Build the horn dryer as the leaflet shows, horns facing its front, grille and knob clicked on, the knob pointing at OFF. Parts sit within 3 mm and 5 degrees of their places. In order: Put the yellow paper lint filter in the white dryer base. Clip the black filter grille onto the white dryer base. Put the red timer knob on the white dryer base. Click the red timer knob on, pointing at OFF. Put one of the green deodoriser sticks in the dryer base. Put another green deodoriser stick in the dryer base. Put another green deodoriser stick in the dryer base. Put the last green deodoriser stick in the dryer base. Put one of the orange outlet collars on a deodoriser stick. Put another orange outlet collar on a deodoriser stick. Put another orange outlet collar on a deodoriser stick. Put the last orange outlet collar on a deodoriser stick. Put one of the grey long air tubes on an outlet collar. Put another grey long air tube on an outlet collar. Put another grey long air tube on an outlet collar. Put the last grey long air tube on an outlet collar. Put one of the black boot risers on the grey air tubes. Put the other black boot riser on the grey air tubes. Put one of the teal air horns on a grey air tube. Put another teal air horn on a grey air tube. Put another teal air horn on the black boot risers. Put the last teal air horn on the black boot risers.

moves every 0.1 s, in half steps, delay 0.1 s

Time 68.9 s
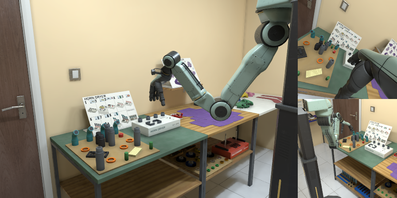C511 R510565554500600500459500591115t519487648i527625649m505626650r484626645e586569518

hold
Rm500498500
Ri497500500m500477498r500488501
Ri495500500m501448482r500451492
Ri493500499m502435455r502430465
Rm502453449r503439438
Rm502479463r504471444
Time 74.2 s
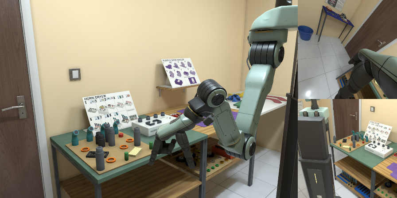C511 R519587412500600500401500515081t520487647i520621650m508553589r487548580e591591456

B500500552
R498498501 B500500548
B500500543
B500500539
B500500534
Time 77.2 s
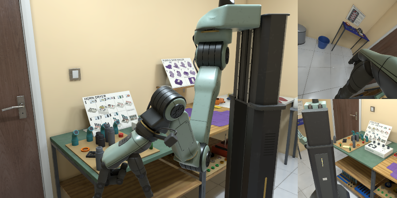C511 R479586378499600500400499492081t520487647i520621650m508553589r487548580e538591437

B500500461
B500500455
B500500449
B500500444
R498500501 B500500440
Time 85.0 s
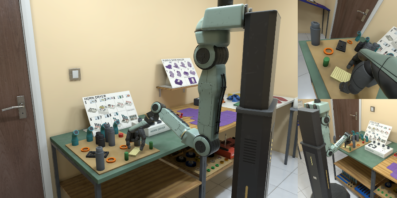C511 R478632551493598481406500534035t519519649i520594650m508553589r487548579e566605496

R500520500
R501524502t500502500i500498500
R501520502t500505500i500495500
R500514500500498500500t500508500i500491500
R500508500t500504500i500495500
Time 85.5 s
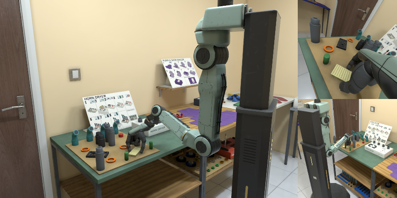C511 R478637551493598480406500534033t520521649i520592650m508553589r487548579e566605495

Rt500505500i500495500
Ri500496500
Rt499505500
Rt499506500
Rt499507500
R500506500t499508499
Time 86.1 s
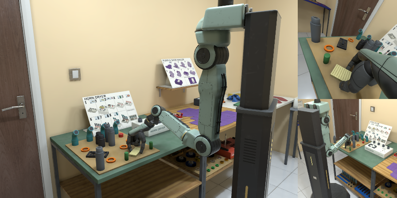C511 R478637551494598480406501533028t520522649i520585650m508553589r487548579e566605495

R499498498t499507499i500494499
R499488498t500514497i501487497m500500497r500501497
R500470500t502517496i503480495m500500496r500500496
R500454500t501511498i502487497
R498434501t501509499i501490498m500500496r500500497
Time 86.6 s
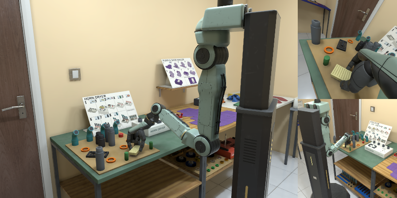C511 R478631551493598481406500533025t520524649i520584650m508553586r487548576e565605496

R500416503i501489498m500500496r500500497
R502404506t501512498i501487497m500500496r500500497
R503402513t501515497i502486497m500500496r500500497
R508416530499504498500t501517497i502484497m500500496r500501497
R515436551499508498500t502519496i503482496r500501497
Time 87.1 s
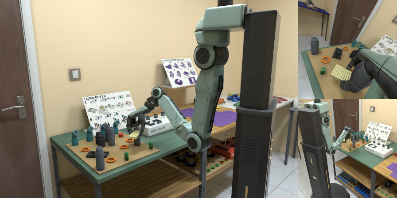C511 R479606555493598481406500535025t520524649i520584650m508553579r487549571e556604507

R525464574499512498500t502520496i503480495m500501497r500501497
R531486590499516498500
R533500599500518500500m500501498r499501498
R532508600500518500500r499502499
R532512600502518499500
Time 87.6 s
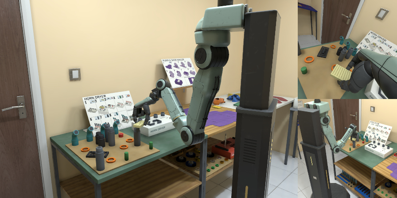C511 R487602579490598481412500548025t520524649i520583650m508554576r486551568e553601521

R535512600502518499500
R535512600503518500500
R533512601503518500500
R532512600502516499500
R532512600502516499500
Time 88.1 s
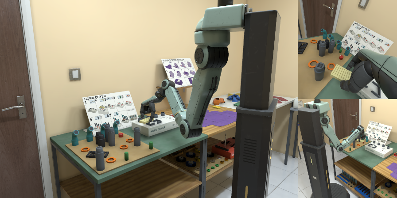C511 R496606607487598482421501562025t520524649i520583650m508554576r486552568e553596534

R533512599503518500500
R533510599503518500500
R531510596503518500500
R528512590504516499500
R524512570503512497500
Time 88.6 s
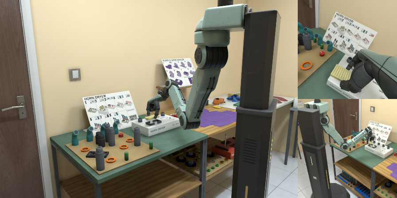C511 R504608632485598484431501573025t520524649i520583650m508554576r486552568e555591545

R517512549502510499500
R507522526503506500500
R501530507
R500528500
R500520500t501514498i502486497r500500499
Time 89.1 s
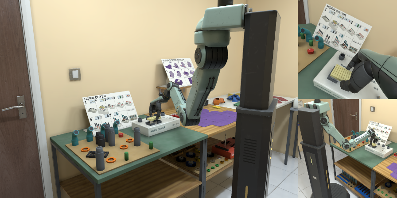C511 R507614641484598486435501576025t520524649i520583650m508554576r486552568e555588550

R500512500t501509499i501491498
hold
hold
hold
R497500500514500504500
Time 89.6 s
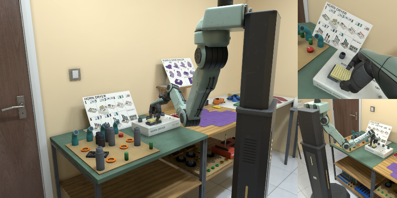C511 R507616641484598487435500576026t520523649i520584650m508554576r486552567e556589549

R496502501525500510500
R499504498518500508500t501511498i501490498
R500506497t501513498i502488498
R499508498t501510498i501491498
R499506496
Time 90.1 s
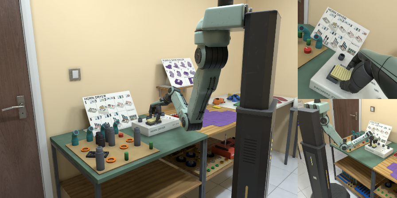C511 R506618642480598498436488576026t520524649i520584650m508554576r486552567e557593543

R501500492
R499500490
R497502497493498498500t501510499i502489498
R497506503486498496500t502512498i502486497
R498508504485500495500t502513498i502484497
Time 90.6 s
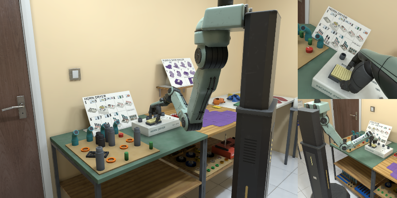C511 R506618641481598495435491575026t520525649i520585650m508554576r486552567e557593543

R498508504485500495500t502515497i503482496
R498508504490500498500t502517497i503481496
R500508503t502515497i503483496
Rt501514498i502485497
R500502500t501509499i501490498
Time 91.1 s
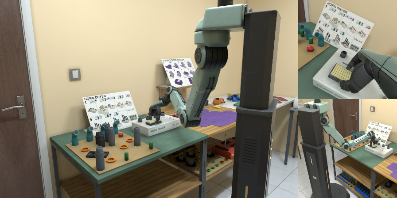C511 R506620641483598486435499576025t520524649i520584650m508554576r486552567e556589548

hold
hold
R500502500
R500506500
R500508500
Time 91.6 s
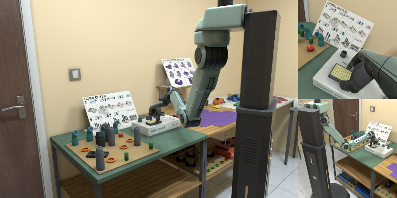C511 R506621641483598486435499576026t520523649i520584650m508554576r486552567e556589548

R500508500
Rt500511498
Rt500513498i501488497
Rt500515498i502486497
Rt500517497i502484496
Rt501514498i502487497
Rt500504499i500496499
R500504500t500499500i500501500
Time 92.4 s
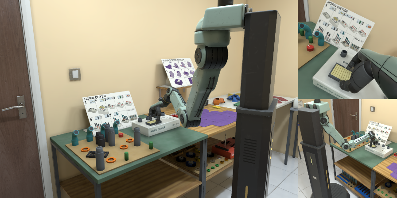C511 R506622641483598486435500576026t520524649i520583650m508554576r486552567e556589548

hold
Rt500499500i500501500
Rt500498500
Rt500496500i500503500
Rt500492500i500508500m500499504r500499504
Rt499490500i500509500m500499507r501497507
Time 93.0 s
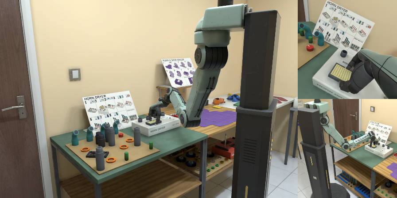C511 R506622641483598486435499576031t521521648i520589650m508554577r486551567e556589548

Rt499490500i500506500m500500507r501497508
Rt498492500m500500507r500498508
Rm500500506r500500506
Rt498497500m500499505
Rm500500503
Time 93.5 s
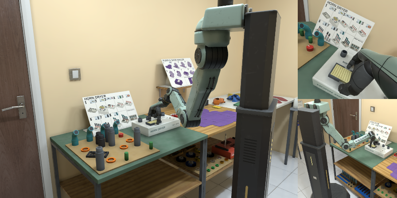C511 R506622641483598486435499576042t520513648i520595650m508553588r487549579e556589548

Rt499499500m500500502r500500501
Rt499500500
Rt499501500
R500502500t499499500i500502500
R500496500
R500488500
R500476500t500501500
R500468500t500503500
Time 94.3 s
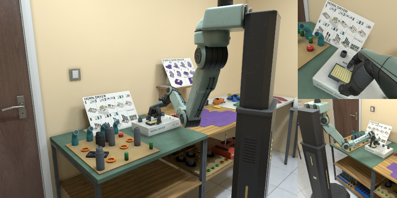C511 R506620641483598486435499576043t519512648i520596650m508553589r487549580e556589549

R500472500
R500480500
R500490500t501501500
hold
hold
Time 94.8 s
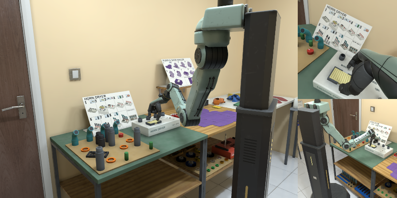C511 R506614641483598487435499576041t519515648i520596650m508553589r487549580e555588550

Ri500501500
Rt500498501i501505501m500500505
Rt500489501i504514501m499506526
Rt500479500i507521500m498533551
Rt500476498i508518499m497563552
Ri507515498m498562532
Rm503542509
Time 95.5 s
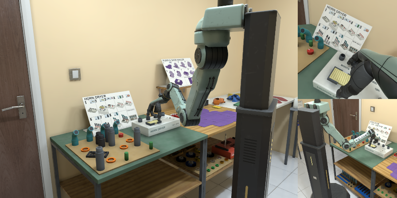C511 R506614641483598486435499576084t520496649i526617651m505582641r487549580e555588550

Rm503518500
Rt500499500i501501500
Rt500499500
hold
hold
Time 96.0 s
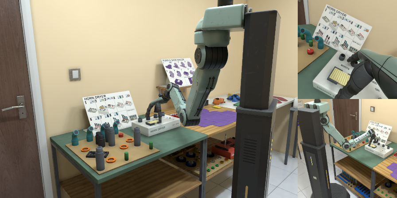C511 R506614641483598486435499576115t520487647i531625649m508625650r487549580e555588550

R497490497t500507501i500499500m500497500
R493480492t500510501i500495500m500494500
R480478477500506497500t500512501i500493500m500491500
R464484459500510497500t500511500i500493499m500489500
R449488441502514496500t500511500i500494498m500489500
